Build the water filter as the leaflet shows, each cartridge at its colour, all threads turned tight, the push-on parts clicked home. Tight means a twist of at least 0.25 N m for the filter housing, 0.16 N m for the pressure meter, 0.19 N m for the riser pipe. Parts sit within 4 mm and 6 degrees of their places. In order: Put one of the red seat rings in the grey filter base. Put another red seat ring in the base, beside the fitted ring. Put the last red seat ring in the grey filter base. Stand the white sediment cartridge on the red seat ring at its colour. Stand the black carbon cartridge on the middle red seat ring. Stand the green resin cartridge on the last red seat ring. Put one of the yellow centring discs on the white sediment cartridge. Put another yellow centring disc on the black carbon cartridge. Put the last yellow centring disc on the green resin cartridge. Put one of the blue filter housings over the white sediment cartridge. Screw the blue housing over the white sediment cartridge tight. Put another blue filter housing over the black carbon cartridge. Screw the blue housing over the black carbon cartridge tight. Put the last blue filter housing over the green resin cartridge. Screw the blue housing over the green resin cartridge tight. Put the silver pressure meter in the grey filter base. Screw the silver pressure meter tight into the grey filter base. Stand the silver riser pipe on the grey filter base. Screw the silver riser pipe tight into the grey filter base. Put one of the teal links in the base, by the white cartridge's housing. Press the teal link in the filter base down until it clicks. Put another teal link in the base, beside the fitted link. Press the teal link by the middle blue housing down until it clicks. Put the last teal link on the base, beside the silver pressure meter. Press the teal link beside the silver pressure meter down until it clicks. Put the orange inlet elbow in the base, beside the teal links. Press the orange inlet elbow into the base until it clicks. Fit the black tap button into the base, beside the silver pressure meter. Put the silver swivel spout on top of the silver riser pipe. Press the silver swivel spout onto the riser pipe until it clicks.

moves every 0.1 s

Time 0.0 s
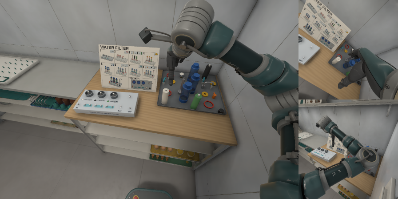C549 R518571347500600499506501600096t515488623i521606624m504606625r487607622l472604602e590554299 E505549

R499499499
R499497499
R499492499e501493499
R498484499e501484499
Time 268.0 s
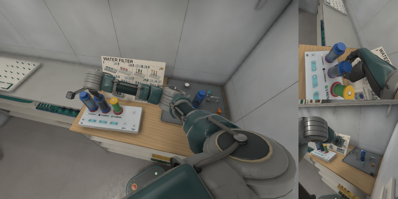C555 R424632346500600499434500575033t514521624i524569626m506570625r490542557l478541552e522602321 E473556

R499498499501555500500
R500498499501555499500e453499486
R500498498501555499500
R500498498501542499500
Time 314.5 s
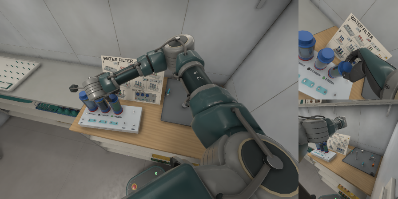C556 R446631344499600500512500599033t515521624i524569625m506570626r490540559l479540553e522560337 E473556

R500500498500552499500e461512490
R500500498500552500500r500501499l500501498e461506489
R500499497500539500500
R500499497500520499500
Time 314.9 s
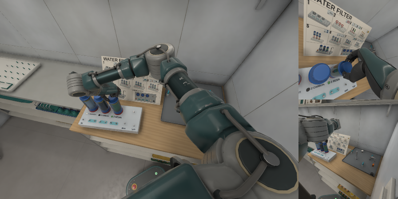C556 R446632344500600500571500570033t515522624i524569625m506570626r490541557l478541551e508564333 E473556

Rr499501499
R499499498500500500500
hold
Rt501511498i499494499m500493498
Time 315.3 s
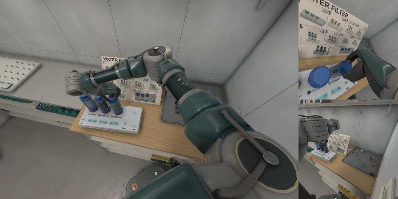C556 R446632343500600500575500566033t515522624i524569626m506570626r490542556l478541551e507565332 E473556

Rt500503500i500498500m500498500
Rt500499500i500501500m500501500
Rt500499500i500501500m500501500
R499500498500495500500t500498500i500502500m500501500
R500500498500478500500t500497500i500502500m500502500e511491505
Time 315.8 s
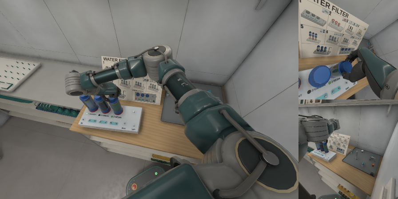C556 R446632343500600500574500567037t515520624i524571626m506573626r490542556l478541551e507565333 E473556

R500499499500460500500t500494500i500507499m500507499r500500502l500499501
R500499500500450500500i499509499m500508499r500499504l500499503e533480511
R500500499500449500500i500506500m500505499l501498507
R500499499500449500500i500502500r500499506e538482508
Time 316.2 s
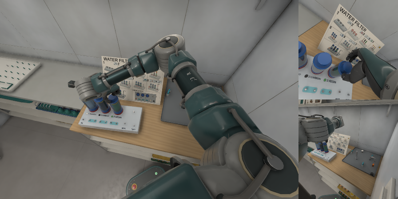C556 R446632344500600500529500596050t515515624i524579625m506580625r490541559l478540553e518558337 E473556

R500499498500448500500i500499500m500499500l500500503
R500499498500448500500r500499505l500500502e543486504
R500500498500449500500r500500502l500500502
R499499498500449501500r500500502
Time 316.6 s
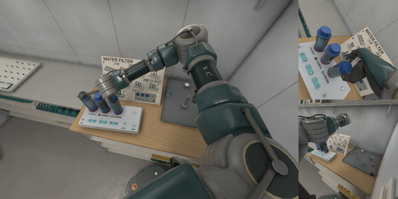C556 R446632343501600500451501587050t515514624i524580625m506579625r490540565l478539558e534552339 E473556

R500500498500450501500
R500500498500454501500e518478498
R500500498500458500500
R498498500500468501500
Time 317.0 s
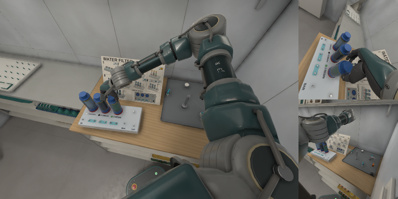C556 R446632342501600500408501540050t515514624i524579625m506579625r490540566l478539559e541545338 E473556

R498498500500483501500
hold
hold
hold
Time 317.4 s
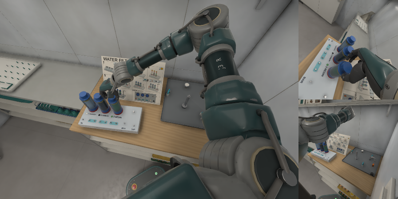C556 R446632343500600500403500525050t515514624i524579625m506579625r490540566l478539559e541541338 E473556

Rt500505500i500495500m500495500
Rt500511500i500490500m500489500e503504500
R500499499t500512500i500488500m500488500e503509501
Rt500501500i500499500m500499500e504509501
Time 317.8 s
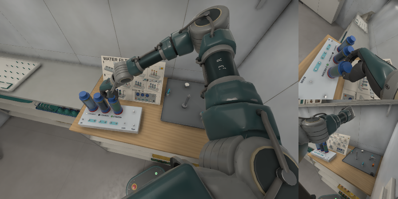C556 R446632343500600500403500526035t515521625i524571625m506571626r490540566l478539559e542542338 E473556

Rt501503499i500502500m500501499r500500499l501500499
R499500498500503500500t501510497i499499499m500497497r500500497l501500497
R499500497500518500500t501516496i499494498m500494497e510529500
R499500498500535500500r500500497
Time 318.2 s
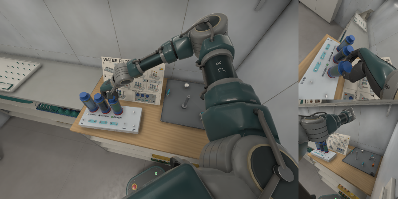C556 R446633343500600500404500529035t515522624i523571625m506572624r490540564l479539558e544548338 E473556

R499499500500547500500t502517497i500493499m500492499r500500497l501501498e498540500
R498499501501551500500t503515497m500491498l501501498
R498499500501552500500t502513497i499494499m500492498r500500497l500501498e470519501
R499499500501552500500t502516496i499494499m499492498l500500498
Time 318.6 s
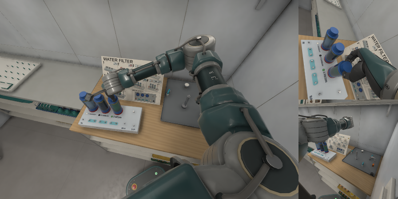C555 R446632343500600499447501585033t515522624i524570625m507571625r490540561l479540555e538560338 E473556

R499499500500552500500r500501497l500500498e458513498
R499499500500552500500l500501498e455509496
R500499499501552500500t502517496m500493498r500501498l500501498e455507494
R500499499501552499500
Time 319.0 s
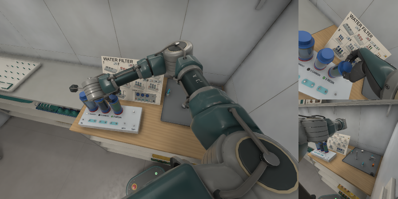C555 R446632344499600499506501600033t515522624i524570625m506571625r490541558l478541552e522564337 E473556

R500500499500552499500r500501498l500501499e458500491
R500500498500551500500e460492491
R500499498500536500500
R500499498500517499500
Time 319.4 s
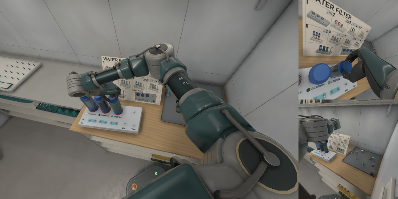C556 R446632344499600500572500570033t515523624i524570625m506571625r490542556l478542551e508564333 E473556

Rt503514497r499501499
Rt502511498i499496499m500494498
R500499498500500500500
Rt501507499i499497499m500496499
